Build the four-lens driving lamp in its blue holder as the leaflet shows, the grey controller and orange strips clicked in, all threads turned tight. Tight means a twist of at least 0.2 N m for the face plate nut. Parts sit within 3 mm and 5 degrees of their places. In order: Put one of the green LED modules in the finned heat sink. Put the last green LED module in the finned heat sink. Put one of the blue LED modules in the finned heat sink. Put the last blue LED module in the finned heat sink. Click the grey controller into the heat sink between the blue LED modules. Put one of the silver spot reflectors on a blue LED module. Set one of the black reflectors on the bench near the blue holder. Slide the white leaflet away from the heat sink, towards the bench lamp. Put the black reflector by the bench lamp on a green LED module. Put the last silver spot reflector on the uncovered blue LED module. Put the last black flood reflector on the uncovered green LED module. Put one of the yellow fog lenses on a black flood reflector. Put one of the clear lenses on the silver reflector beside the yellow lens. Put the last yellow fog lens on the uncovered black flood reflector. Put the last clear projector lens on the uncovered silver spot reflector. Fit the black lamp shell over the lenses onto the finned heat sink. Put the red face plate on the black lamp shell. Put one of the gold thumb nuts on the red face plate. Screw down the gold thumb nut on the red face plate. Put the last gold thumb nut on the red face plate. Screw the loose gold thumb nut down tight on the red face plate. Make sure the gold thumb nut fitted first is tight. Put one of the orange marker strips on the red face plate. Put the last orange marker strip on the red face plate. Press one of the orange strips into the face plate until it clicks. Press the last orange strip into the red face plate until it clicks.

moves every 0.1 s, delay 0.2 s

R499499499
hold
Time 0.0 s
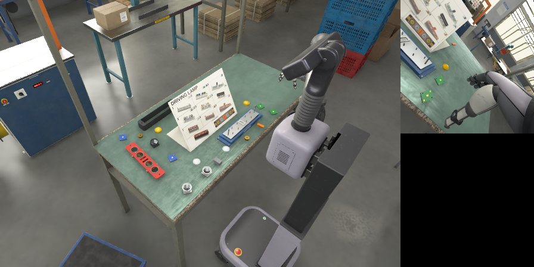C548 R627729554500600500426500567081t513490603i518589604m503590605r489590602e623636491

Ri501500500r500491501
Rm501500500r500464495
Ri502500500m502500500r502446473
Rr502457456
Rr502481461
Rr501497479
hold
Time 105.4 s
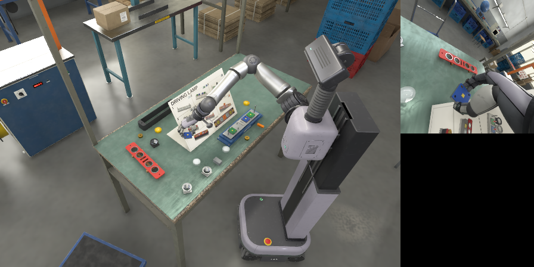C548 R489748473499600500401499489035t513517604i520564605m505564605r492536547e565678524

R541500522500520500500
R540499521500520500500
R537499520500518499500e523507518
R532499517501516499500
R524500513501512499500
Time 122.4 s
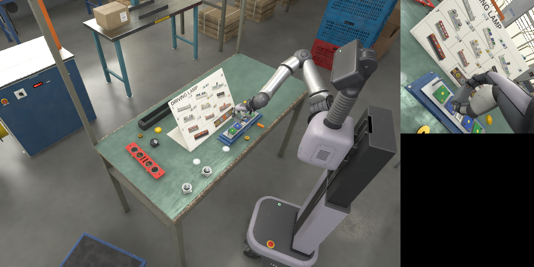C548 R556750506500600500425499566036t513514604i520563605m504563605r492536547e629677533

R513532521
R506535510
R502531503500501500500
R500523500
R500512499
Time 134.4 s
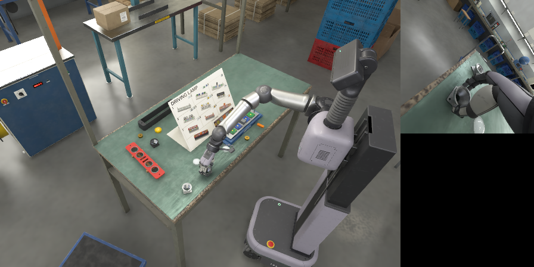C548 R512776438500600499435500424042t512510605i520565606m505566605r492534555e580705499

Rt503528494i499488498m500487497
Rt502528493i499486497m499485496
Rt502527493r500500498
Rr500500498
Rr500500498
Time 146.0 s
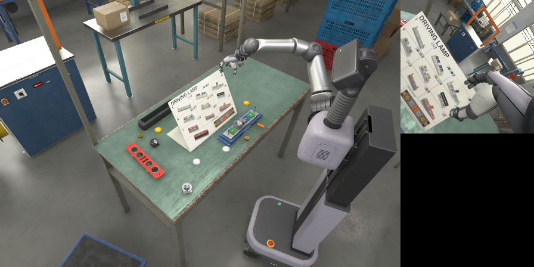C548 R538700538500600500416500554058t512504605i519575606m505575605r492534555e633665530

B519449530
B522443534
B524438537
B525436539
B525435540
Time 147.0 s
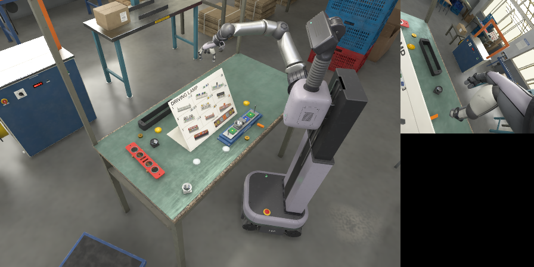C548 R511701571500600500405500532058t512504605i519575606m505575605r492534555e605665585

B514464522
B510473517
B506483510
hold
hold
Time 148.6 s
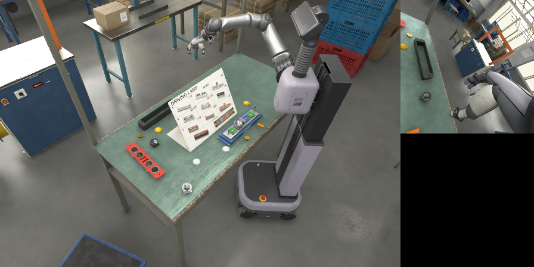C548 R497701582500600500403500523058t512504605i519575606m505575605r492534555e590665605

R494526497500492500500
R491538497500489500500
R488550496500485500500
R486557495500483500500
R486560495500482500500e484526506
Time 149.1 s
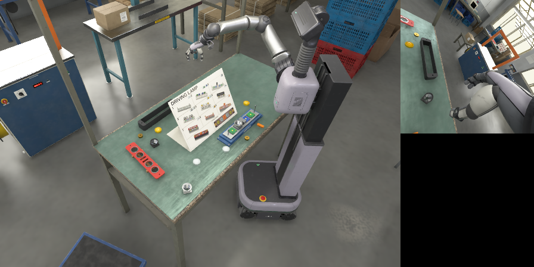C548 R495710582500600500401500513058t512504605i519575606m505575605r492534555e588667607

R486561495500482501500e483528505
R486561495500482501500e481529502
R486561495500483501500e480529499
R488558495500485500500
R490555496500488500500
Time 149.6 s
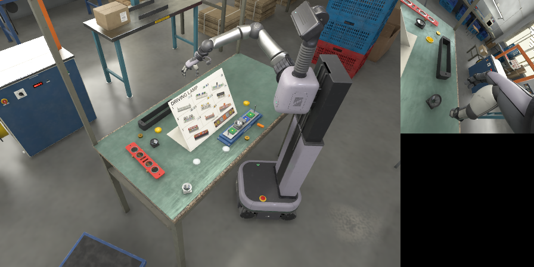C548 R488737580500600500401500486058t512504605i519575606m505575605r492534555e581678608

R494550497500491501500
R497546498500495501500
R499542499
R501539499
R501531499
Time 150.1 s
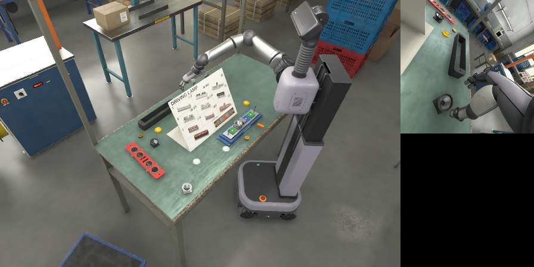C548 R485760579500600500404500471058t512504605i519575606m505575605r492534555e574688607

R501523499
R501512499
hold
hold
hold
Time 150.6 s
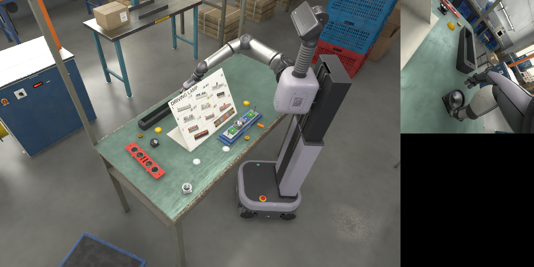C548 R485771579500600500404500471058t512504605i519575606m505575605r492534555e570693605

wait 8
R501503501e501508503
R501508502e501510503
R502512503e500510502
R501512501e498506499
R501508500e499503499
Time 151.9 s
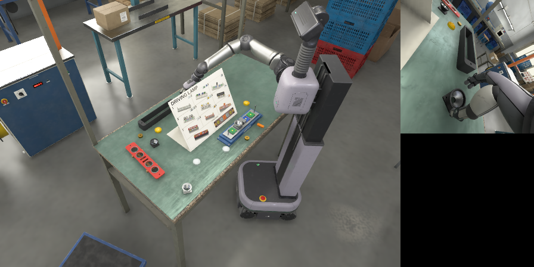C548 R485772579500600500404500471058t512504605i519575606m505575605r492534555e571695605

R501504499
hold
Rt501504500i500498500m500496500
Ri500497500m500495500
Rt500504500m500495500
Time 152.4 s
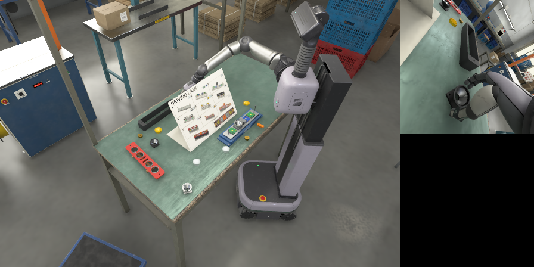C548 R485776580500600500404500471058t512504605i519575606m505575605r492534555e570697605

Rt500504500i500497500m500495500
Rt500504500i500497500m500495500
Rt500504500i500497500m500495500
Rt500504500i500496500m500495500
Rt500499500i501496500m500499500
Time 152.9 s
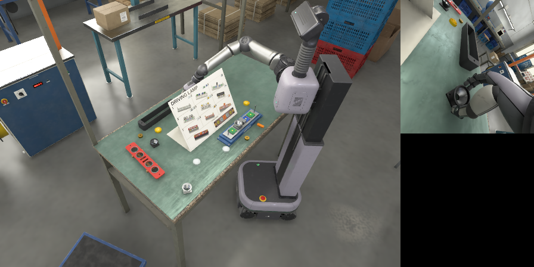C548 R485776580500600500404500471047t513510605i519571606m505568606r492534555e570697605

Ri501496500
Ri500495500
Ri500494500
Ri500494500
Rt500507499i500497499m500497499
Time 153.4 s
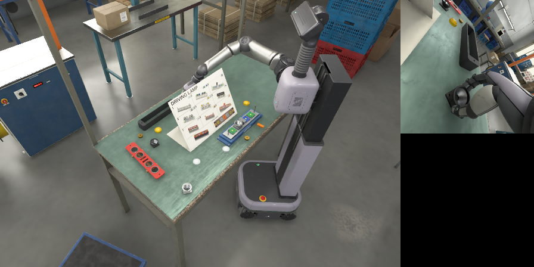C548 R485776580500600500404500471043t513509605i520565606m505566606r492534555e570697605

Rt501518498i499494499m500492498r500500498
Rt502528494i498489497m500488496
Rt502528494i498487497m500487496r500500497
Rt502528493i498484496m500485496
Rr500500498
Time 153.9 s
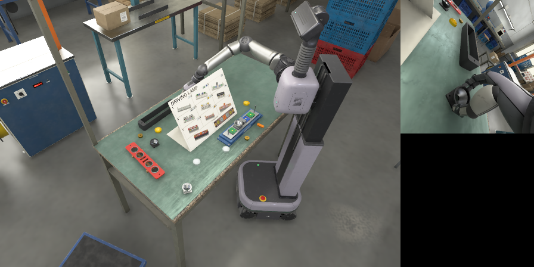C548 R485776580500600500404500471039t513512604i520563605m505564605r492534554e570697605

Rt502525494i499487497m500488496r500500498
Rt502520496i499490498m500490497r500500498
Rr500500498
Rr500500498
R501498499r500501498
R501494499
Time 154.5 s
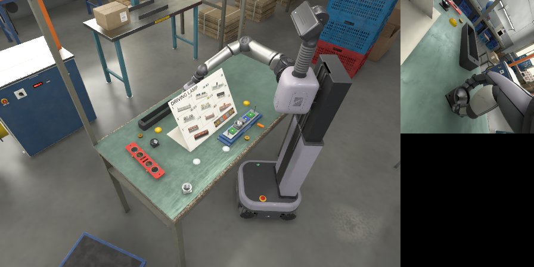C548 R485776580500600500404500471039t513511605i520562605m505563605r492534550e570697605

R501487499
R500474499r500501499
R501462499
R501449498
R503443498
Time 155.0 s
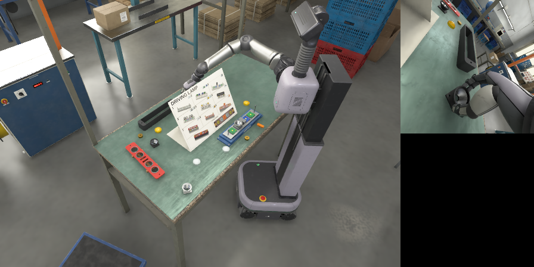C548 R485771580500600500404500471039t513512604i520562605m505563605r492536548e571695606

R509441496e518480509
R517443494500501500500
R527447492500503500500
R534451490500504500500t501524495i499488498m499489497
R539454488500505499500t502526494i499487497m499488496
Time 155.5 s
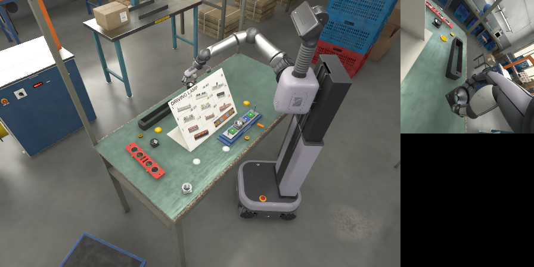C548 R488747579499600500404500472039t513512604i520562605m505563605r492536547e578686609

R540455487500505499500t502529493i498486497m500486496
R540456487500505499500
R540456487500504499500e530497512
R541456487500504500500
R541456487500504500500
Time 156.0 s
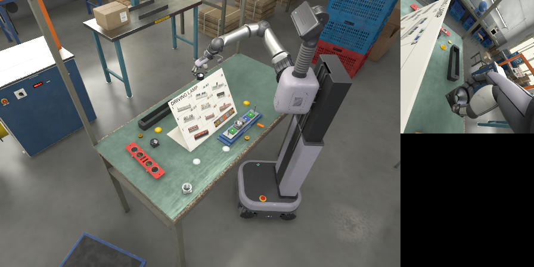C548 R505727574500600500402500479038t513512605i520562605m505563605r492536547e592678614

R541457485500505500500
R541460482500506499500e516501504
R542467474500508499500e509502503
R541477467500509499500e502497499
R536493458500511499500e496486493
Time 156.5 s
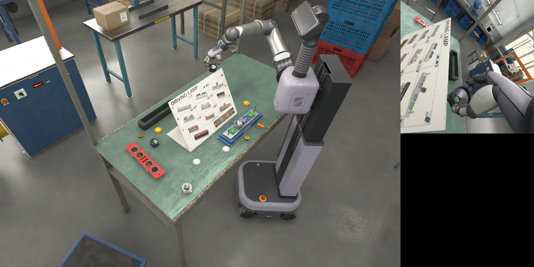C548 R522709568499600500401499486038t513512605i520562605m505563605r492536547e603678618

R530508452500512499500
R523521450500512499500
R517528450500512499500
R514541449500511499500
R510548449500511500500t513522495i499486497m499485496e464471461
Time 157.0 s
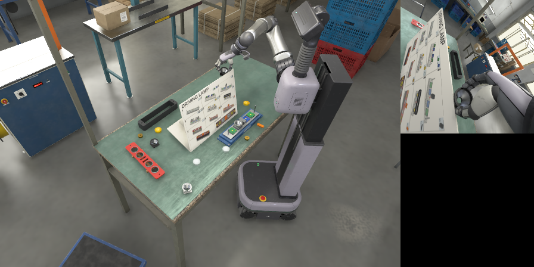C548 R536707550499600500400499503032t500516602i520560605m506562605r492536547e601671614

R510538451499511501500t501521494i499490498m499485496
R512535452499511501500t498521492
R513534452499512500500t497521492i500494498
R512535451499512500500e461485434
R511535451499512500500e462493431
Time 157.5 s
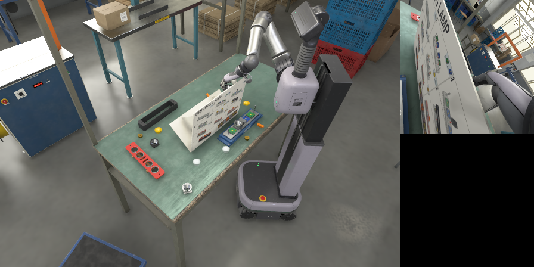C548 R541725529500600501402500519020t507523603i519551604m505559605r492536547e586657596

R511535451499511500500t503520494i499497500e465500429
R512535452499511500500e470506428
R512536453500511500500t504523493i499495499m499482494e475512429
R511538458500509501500m499480493e479518435
R509540465500508500500
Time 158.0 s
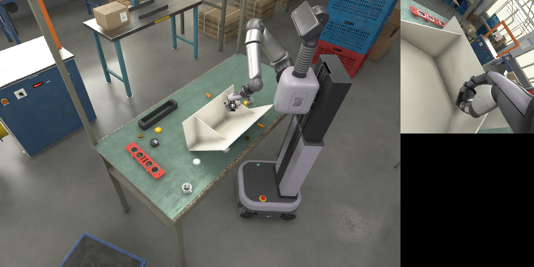C548 R546740508501600500407500536019t502524602i520550604m506560606r492536547e570654566

R506542477500505500500t504523492m499482493
R503541488501503500500
R502534495i500498500
R502525498
R502522498t515525492i499496499m498484495
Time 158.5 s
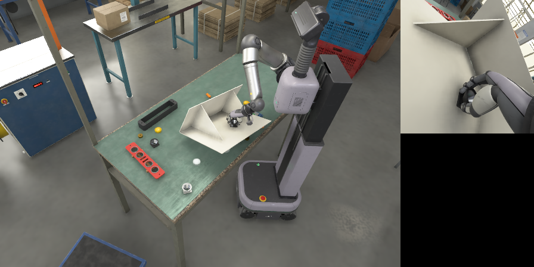C548 R548757497499600502411499545016t499523602i519545602m507558605r492536547e563662542

Re493514496
hold
Rm499487500
hold
Rt511525492i501504503m499488501
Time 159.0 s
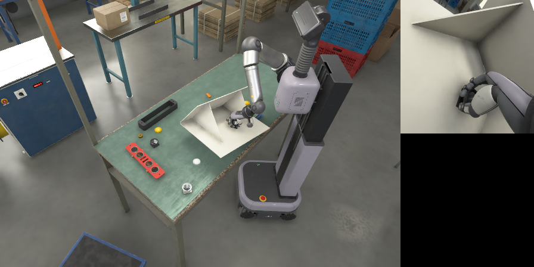C548 R549758497497600502411496545012t503522603i518538598m506555600r492536547e563664539

R501514498t511522494i501505504m499489502
R501512498499500496500t510521495i501506504
R501510498t510520495m499490502
R500507499t509519495i501507504
R500505499m499490502
R500503499t508518495
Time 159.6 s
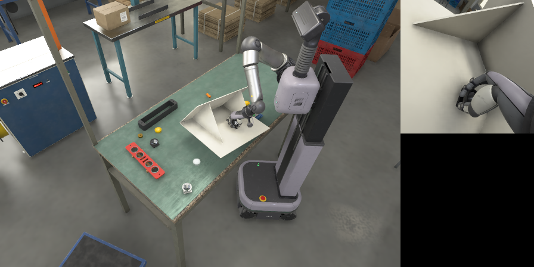C548 R549758497498600502411498545012t505522603i518538599m505555600r492536547e563664540

R500501499m500491501
R499499499t506518495
R499498500t504518495
R499497500t502518495
R499498500i500502501
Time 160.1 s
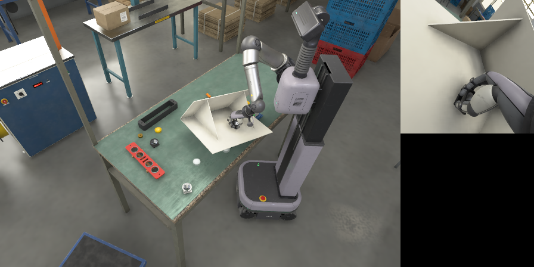C548 R549757497500600502410499545015t511521604i518541601m505555603r492536547e563664541

Rt500517496m499489497
Rt500516496i500499499
hold
R499500500i500501500
hold
R499499500
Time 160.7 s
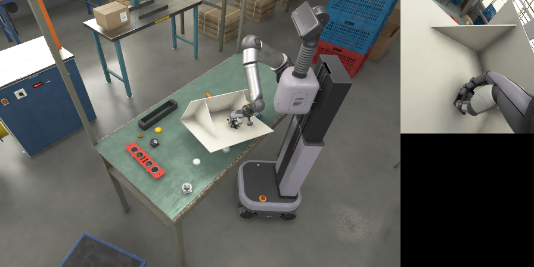C548 R549756496501600501411500545016t510521604i518543602m505557606r492536547e563663541

R499498500
R499497500
R500496500
R500496500
R500496500m500487495
R500496500
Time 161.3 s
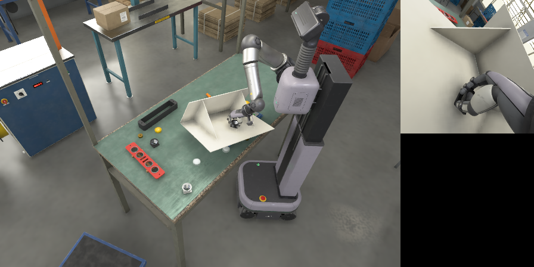C548 R549755496501600501411500545017t510522604i518545602m505557606r492536547e563663542

R500496500499500501500
R500495500
R500495500
R500495500
R501493499
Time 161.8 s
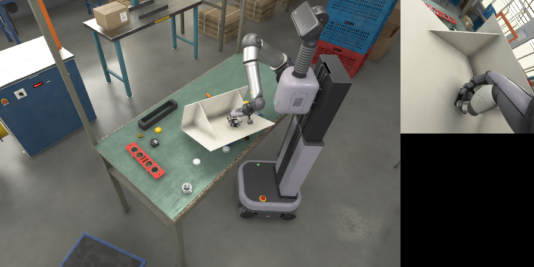C548 R549754497500600501411500545017t509522604i518545602m506557606r492536547e564661543

R501487499
R501480499e504492511
R501474500t502515496i501501501m498486494e505490514
R500471500
R500470500
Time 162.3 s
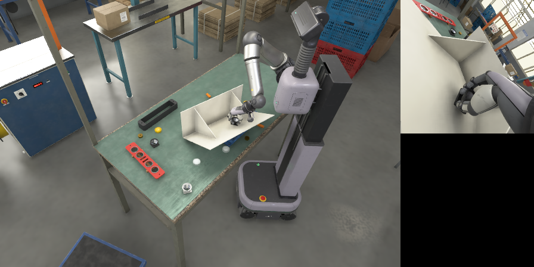C548 R549750496500600500411500545017t510522604i518545603m506557606r492536547e565659545

R500470500i500499500
R500470500
R500470500e508491514
R500471500t499515496i500501500e507493513
R500470500
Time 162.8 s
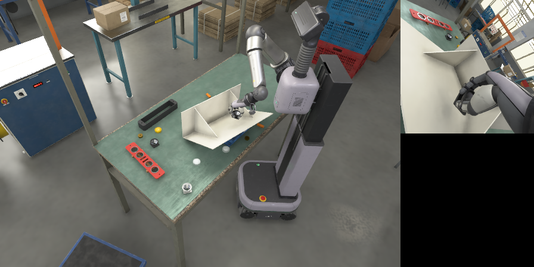C548 R549737497500600500411500545016t510521604i519545603m504556605r492536547e569654550

R500470499
R501471499
R501475499
R500480500
R500488500
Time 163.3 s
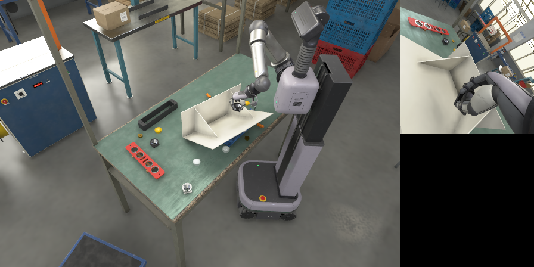C548 R549724497500600500411500545017t510521604i519545603m504556605r492536547e573651555

hold
hold
hold
hold
hold
hold
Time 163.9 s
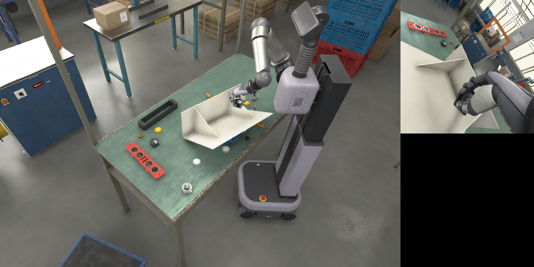C548 R549719497500600500411500545017t510521604i519545603m504556605r492536547e575649557

hold
R500501500
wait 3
B499500499
B493500493
B482500480
B468500465
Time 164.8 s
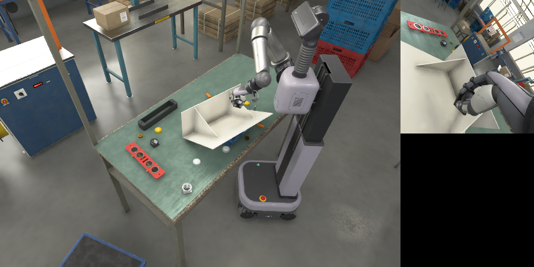C548 R549720497500600500411500545017t510521604i519545603m504556605r492536547e575649557

B455500452
B445500441
B439501433
B436501429
B435501428
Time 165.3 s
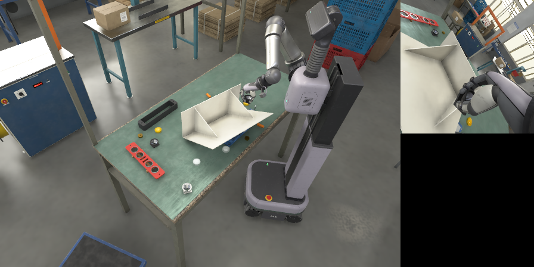C548 R565719507500600500418500557017t510521604i519545603m504556605r492536547e599649563

B437501431
B442501437
B450501446
B461501457
B474500471
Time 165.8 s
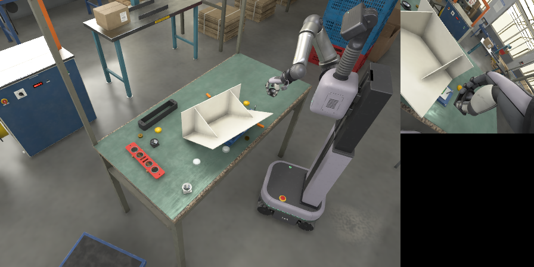C548 R599719521500600500434500575017t510521604i519545603m504556605r492536547e645649567

B488500486
R496501501
hold
hold
hold
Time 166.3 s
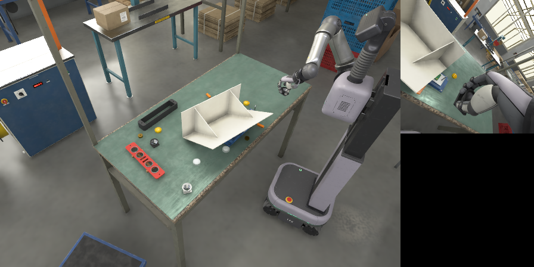C548 R611719523500600500441500581017t510521604i519545603m504556605r492536547e661649565

hold
hold
hold
hold
hold
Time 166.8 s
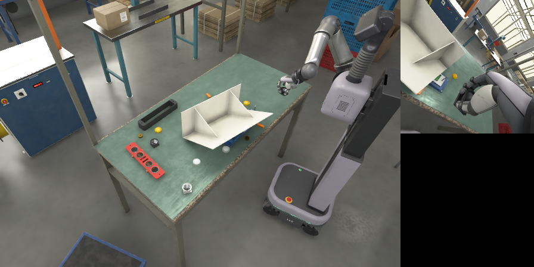C548 R611719523500600500441500581017t510521604i519545603m504556605r492536547e661649565

hold
R500501504
R500504510501499499500
R500509521501497498500
R500514531502496497500
R500518541502495497500e509510530
R500520548503494496500e511513534
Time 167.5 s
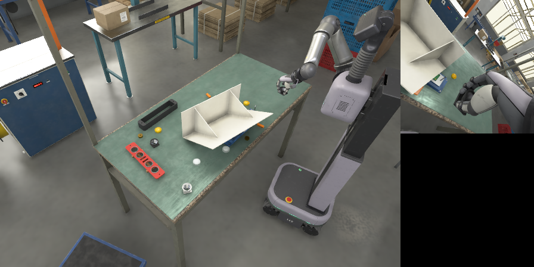C548 R610721526501600501440500580017t510521604i519545603m504556605r492536547e662649567

R500522551504493496500e513514536
R500523552504493496500e515515534
R500523552504494496500e516515532
R500523551504494496500e517516530
R501526550504494497500e516517528
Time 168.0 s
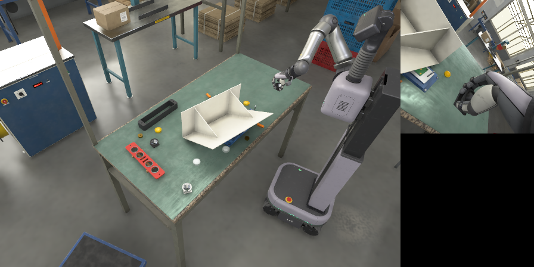C548 R611729547506600506433500575017t510521604i519545603m504556605r492536547e667655581

R500529547504494497500e513518525
R501536541503495497500e506520521
R500543533503496498500e497522516
R500550523502497499500e488524512
R500554514e481526507
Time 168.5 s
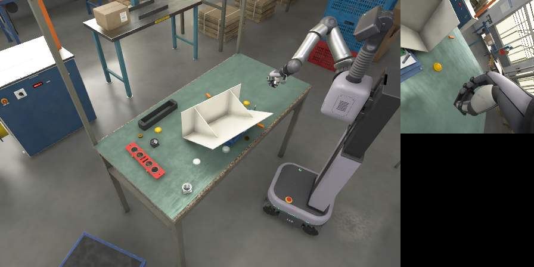C548 R611742568511599511427500568017t509521604i519545603m504556605r492536547e673662593

R500555506501499500500e475528504
R500555502e473531501
R500549499e475530500
R500542499500500500500
R500530499
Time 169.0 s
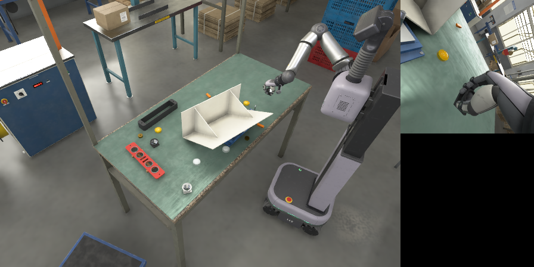C548 R611765575512598514425500566017t509521604i519545603m504556605r492536547e665674596

R500520499
R501512499
R501508499
R500505499
hold
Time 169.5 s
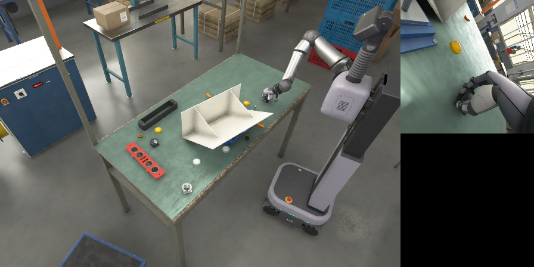C548 R611778575512598513425500566017t509521604i519545603m504556605r492536547e659682596

hold
hold
Rt500508499m500493498
Rt501500500m500499500
Rt500498500i500502500m500502500
Rt500497499i500503500m500503500
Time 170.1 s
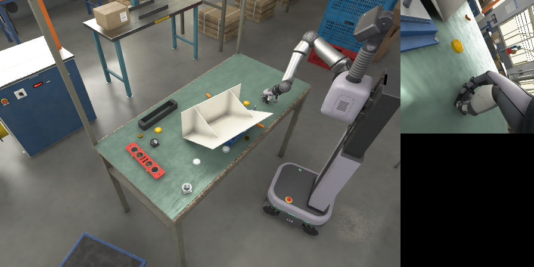C548 R611779575512598513425500566017t509521605i519545603m504556605r492536547e658683596

Rt499496499i500505500m500504500
Rt500493499i501512501m500509500r500499502
Rt502487500i501521502m500519500r500499504
Rt503485500i501527502m501523499r500499504
Ri500526501m501511500r500499505
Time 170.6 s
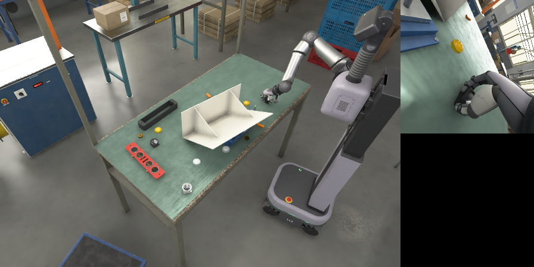C548 R611779575512598513425500566031t509515604i519553603m504563605r492535548e658683595

Rt501495500i500511500m501502500r500499504
Ri500501500
Rm500498500r500500502
hold
hold
R500493499t501500500
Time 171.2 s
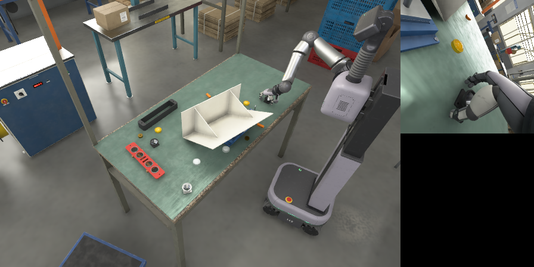C548 R611779575512598513425500566062t512502604i520577605m505577605r492534555e658683595

R500486499
R500472499
R500461498
R500456496502497499500
R500458493503493497500e516474496
R499468488506488495500e507479492
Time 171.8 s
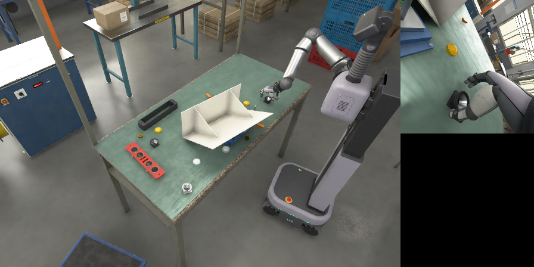C548 R611772575512598513425500566062t513502604i520577605m505577605r492534556e661678596

R497477484507485493500t500506500i500496500m500496500
R497484481508483492500t500507500i500495500m500495500
R497487480509482492500t500507500i500495500m500495500
R497487481509482492500i500495500m500495500
R497487481509482492500t500503500i500498500m500498500
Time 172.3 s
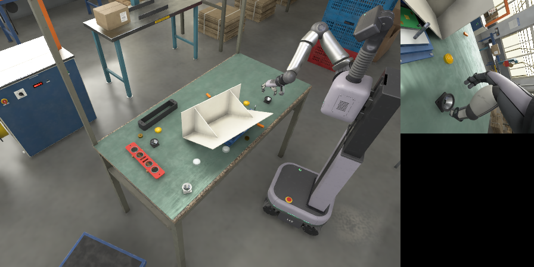C548 R610758571516596523415501553055t513506604i520574605m505574605r492534556e664668592

R497487481508482492500t500509500i500496500m500496500r500500498
R497487481508481492500t500502500i500499500m500499500r500500499
R498487481509481492500t500498500i500499500m500499500r500500501e495491487
R498487481509482492500r500500501
R498488481509482492500
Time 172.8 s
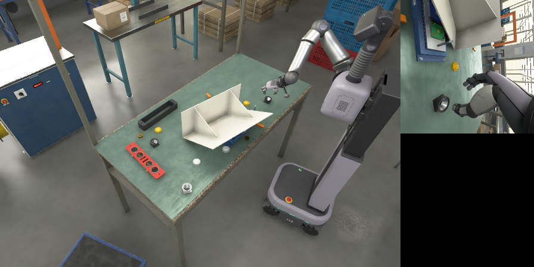C548 R609753563518590540404506528042t513514604i520568605m505569605r492534554e661663584

R498488481508482492500
R498487481508482492500
R498487481508482492500
R498487482509482492500
R498488482509481492500
